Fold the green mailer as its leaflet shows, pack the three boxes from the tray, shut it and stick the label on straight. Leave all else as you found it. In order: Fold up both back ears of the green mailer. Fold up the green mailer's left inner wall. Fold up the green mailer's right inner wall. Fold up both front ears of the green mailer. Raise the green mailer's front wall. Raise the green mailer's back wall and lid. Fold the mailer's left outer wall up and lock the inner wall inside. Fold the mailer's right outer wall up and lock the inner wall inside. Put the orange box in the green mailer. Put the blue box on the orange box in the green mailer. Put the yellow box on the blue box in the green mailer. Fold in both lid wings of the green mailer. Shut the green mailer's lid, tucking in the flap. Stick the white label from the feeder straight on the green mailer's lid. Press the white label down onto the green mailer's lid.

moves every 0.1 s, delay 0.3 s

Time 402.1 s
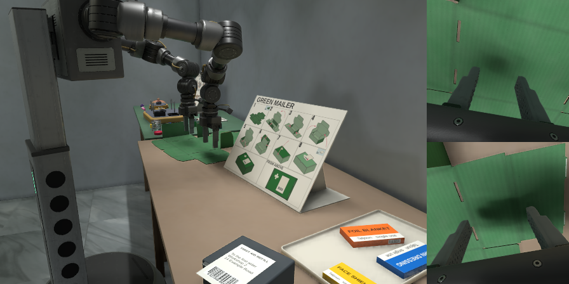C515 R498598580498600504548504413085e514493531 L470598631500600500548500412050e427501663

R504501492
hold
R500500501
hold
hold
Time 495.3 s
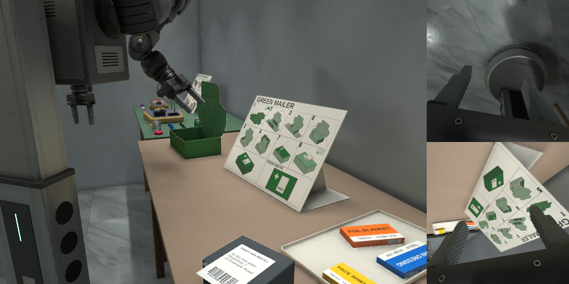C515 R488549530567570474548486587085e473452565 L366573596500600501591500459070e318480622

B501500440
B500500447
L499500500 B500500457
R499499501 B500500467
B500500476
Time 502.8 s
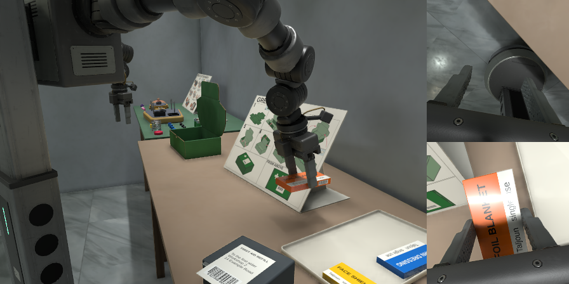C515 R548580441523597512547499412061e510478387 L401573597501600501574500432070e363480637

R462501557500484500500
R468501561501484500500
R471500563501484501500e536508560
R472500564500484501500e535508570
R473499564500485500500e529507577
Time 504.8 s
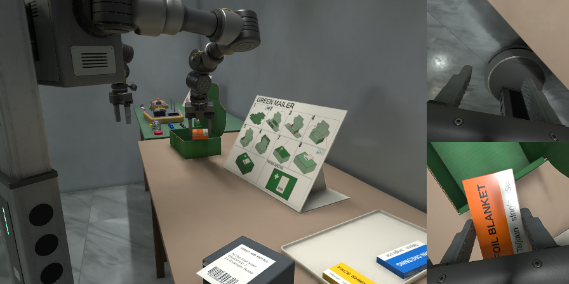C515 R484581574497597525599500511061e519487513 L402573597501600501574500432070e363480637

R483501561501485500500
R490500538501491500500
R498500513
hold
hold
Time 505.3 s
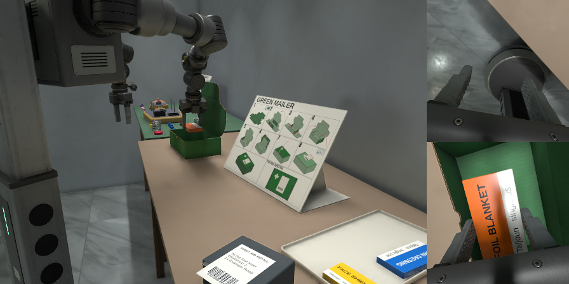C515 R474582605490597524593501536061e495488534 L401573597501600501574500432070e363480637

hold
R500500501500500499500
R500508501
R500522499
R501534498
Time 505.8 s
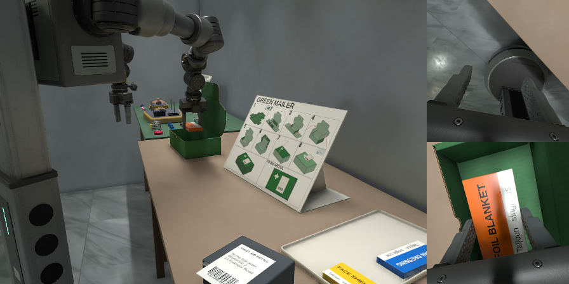C515 R475582606490596524593500536061e495488534 L402573597501600501574500432070e363480637

R502538498500499500500
R502535499
R500530500
R500523500
R500516499
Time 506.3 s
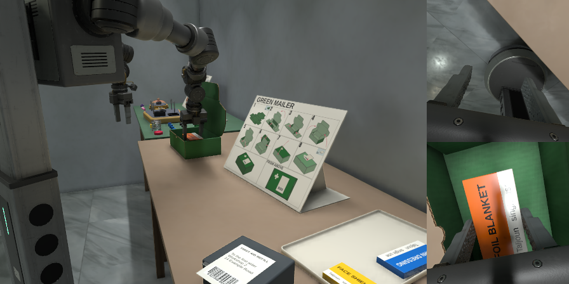C515 R475598605490597524593500537061e489500535 L402573597501600501574500432070e363480637

R501509499500500500512
R500504500
hold
hold
hold
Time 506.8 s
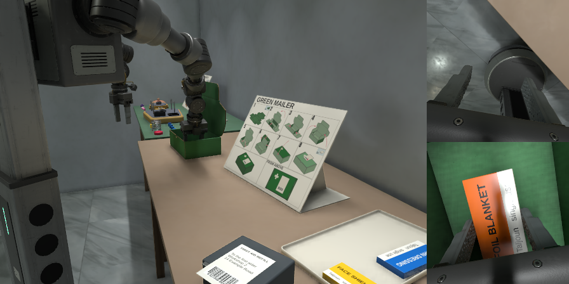C515 R475606605490597524593500537073e485506536 L402573597501600501574500432070e363480637

hold
hold
hold
R500500499
hold
R500499499
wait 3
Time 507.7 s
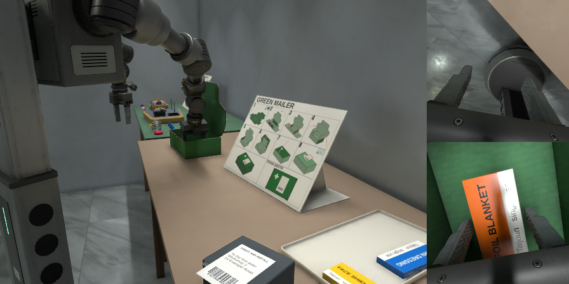C515 R475606605490597524593500537073e485506535 L401573597501600501574500432070e363480637

R500482500
R500463499
R501453497
R501454493500501500500
R505463479500504500500
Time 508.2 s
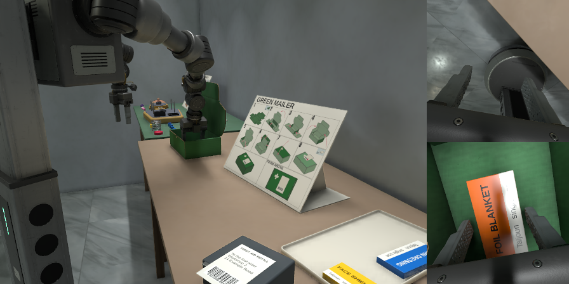C515 R475598605491597524593500537073e490500535 L401573597501600501574500432070e363480637

R509477462500507500500
R514491447501510500500
R517499436501512500500e547497454
R518502433501512500500e542500452
R519502434501512500500e537500451
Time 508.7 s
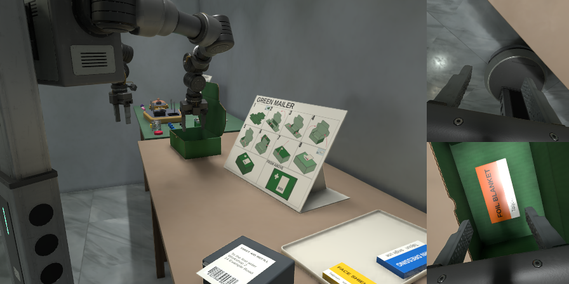C515 R479582590494596526596499528073e510488523 L401573597501600500574500432070e363480637

R522503435501512500500
R526502437500512500500
R530502438500512500500
R533501440501512500500
R535501439501512499500e519497434
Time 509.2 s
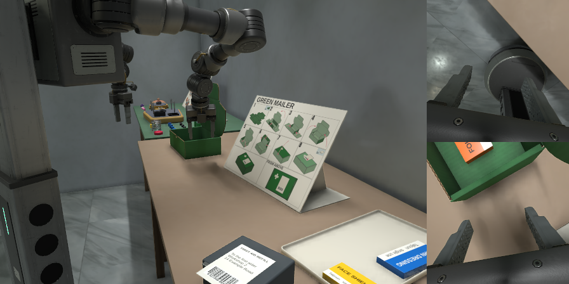C515 R490583555501596529600498505073e529488496 L401573597501600500574500432070e363480637

R534500440501512499500e514495432
R535500441501512500500e508495427
R535500441501512500500
R534500441501512499500
R535501440501512499500
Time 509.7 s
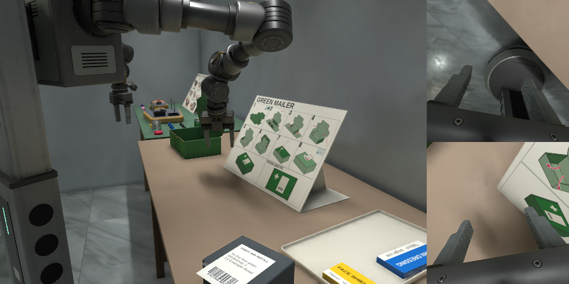C515 R509583523508595531598497482073e539487458 L402573597501600501574500432070e363480637

R535500441501512500500
R536500440501513500500
R535500441501512499500
R536500441501512499500
R536500441501512499500
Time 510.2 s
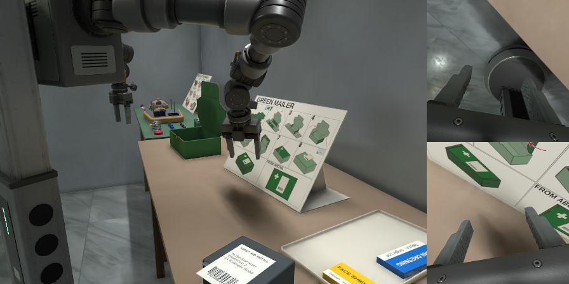C515 R528583491516594530592497460073e531484418 L402573597501600501574500432070e363480637

R536500442501512499497
R538500442501513499497
R539500444502512499500
R540500444501512499500e480496480
R541500445501512499500e485500486
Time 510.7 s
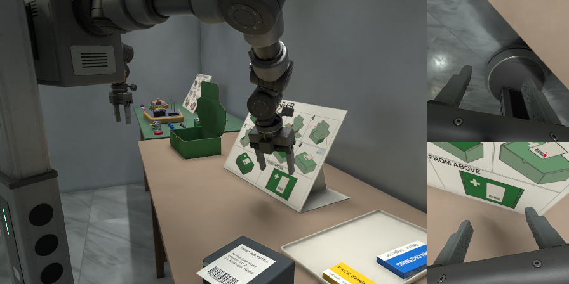C515 R548583459523593527580497441073e516479393 L402573597501600501574500432070e363480637

R543501445501513499500e491500492
R543501446501512499500e497499498
R544501446501512500500e503501504
R544501448501512499500
R545501447501513499500
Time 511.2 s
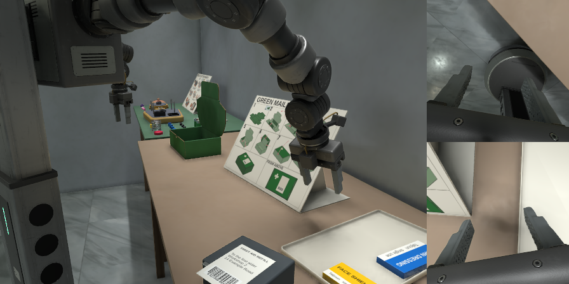C515 R571583429530592524565498424070e510478386 L402573597501600501574500432070e363480637

R543502447501513499500
R539507453500511499500
R533514462500509499500
R521526477500506499500
R508537491
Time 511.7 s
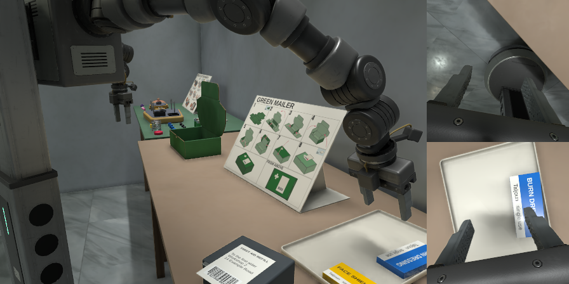C515 R594585401535592519547500411070e518482396 L402573597501600501574500432070e363480637

R500531499
R498515501
hold
hold
R499500500
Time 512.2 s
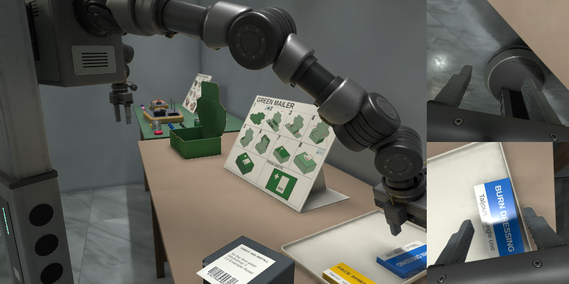C515 R599597395537591517542500409070e523498407 L402573597501600501574500432070e363480637

hold
hold
R499501500
hold
R499500500
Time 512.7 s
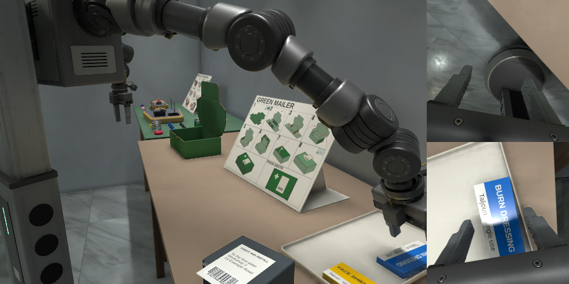C515 R599597395537591517542500409070e523497407 L402573597501600501574500432070e363480637

hold
hold
R500507500
R500514500500499500500
R500516500
R500512500
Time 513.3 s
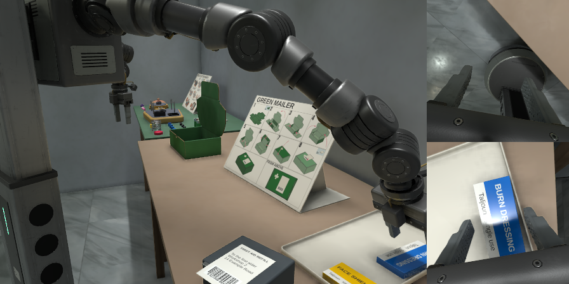C515 R599598395537591517542500409070e523499407 L402573597501600501574500432070e363480637

R499506502
R498501504
R498499504
R497499506
R497500507
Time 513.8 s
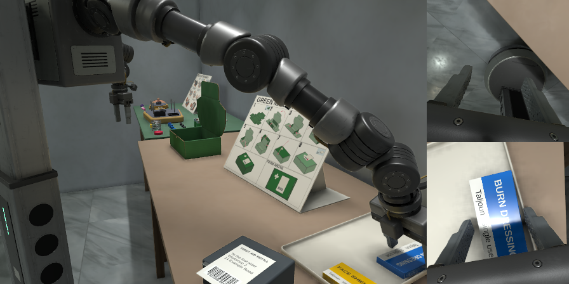C515 R599604395537591517543500410070e521507410 L402573597501600501574500432070e363480637

R497501506
R499503503
R499506500500500500497
R500505499500500500496
hold
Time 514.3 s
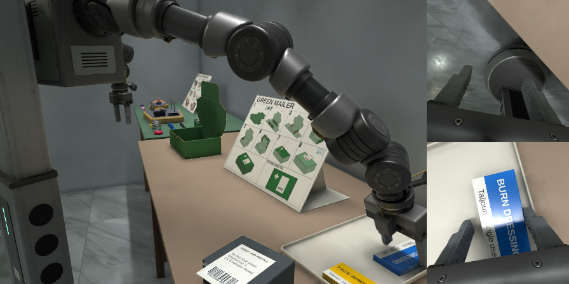C515 R597604398537591517543500410070e523503409 L402573597501600501574500432070e363480637

R500500500500500500497
hold
R499500500500500500497
hold
R500499500500500500497
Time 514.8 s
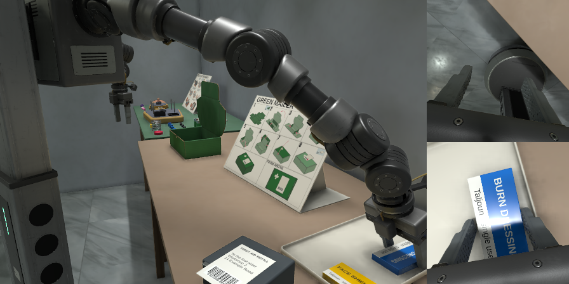C515 R597606398537591517543500410064e522505410 L402573597501600501574500432070e363480637

hold
hold
R500498500500500500497
R501486500
R501472499e502462485
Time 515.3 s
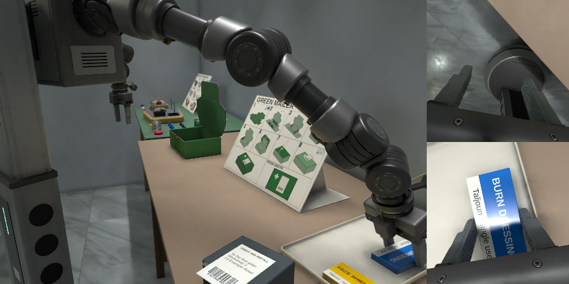C515 R597606398537591517543500410058e522505410 L402573597501600501574500432070e363480637

R500458499e497451476
R497450502
R488455509500498501500
R478466519500495501500
R467480531500492501500
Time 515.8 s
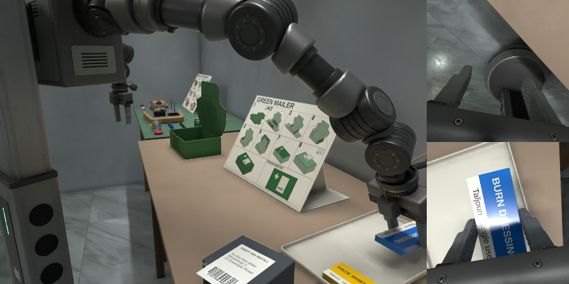C515 R598589398537591517542500409057e521486400 L402573597501600501574500432070e363480637

R457492540500490500500
R451498545500488500500
R448500548500487501500
R448501549501487501500
R449502549501488500500
